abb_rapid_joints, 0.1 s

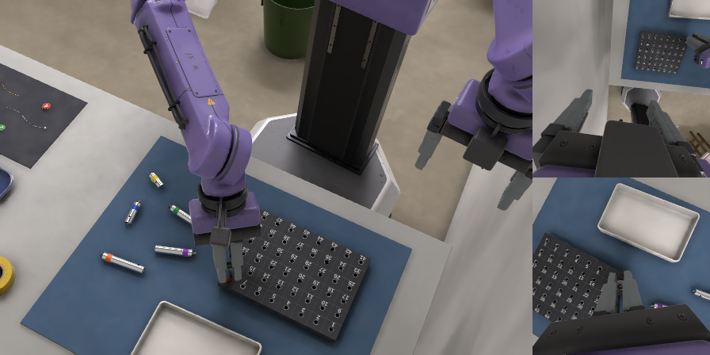R joints 92 -2 70 56 80 59 2, 629 103 54, 32 28 -91, 67 -75 0, 12. L joints 160 -17 -30 95 51 -91 -4, 479 338 319, 0 0 -100, 0 -100 0, 94. Torso joints 710. Camera 954 305 912, -49 -23 -84, -51 86 6
T_ROB_R: MoveAbsJ [92.4,-2.3,69.8,56.1,79.7,59.5,2.1], vmax, fine, tool0;
T_ROB_R: g_MoveTo 12.0;
T_ROB_L: MoveAbsJ [160.3,-16.6,-29.9,94.9,51.4,-91.3,-3.9], vmax, fine, tool0;
T_ROB_L: g_MoveTo 94.0;
Set_torso [709.6];

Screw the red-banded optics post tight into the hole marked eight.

T_ROB_R: MoveAbsJ [96.4,-10.4,62.7,52.8,73.0,66.6,39.3], vmax, fine, tool0;
T_ROB_R: g_MoveTo 7.1;
T_ROB_L: MoveAbsJ [160.4,-16.4,-30.0,94.2,51.5,-92.1,-3.4], vmax, fine, tool0;
Set_torso [705.7];
